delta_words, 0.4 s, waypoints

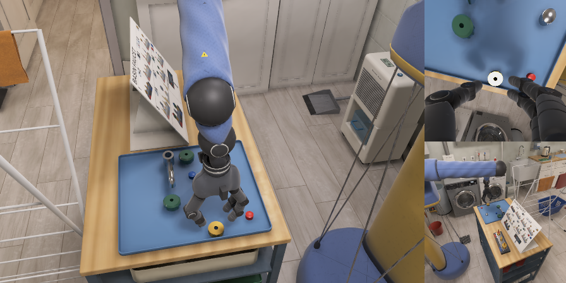R 10 760 535, 0 100 0, 93 0 38, 52, tips 0 -38 176, 15 36 178, -15 37 178. Camera 837, 0 69 73, 100 0 0

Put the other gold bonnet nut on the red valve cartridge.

R left 1 down 49 near 1 tipaway 0 close 1t500500500i500500500m500500500
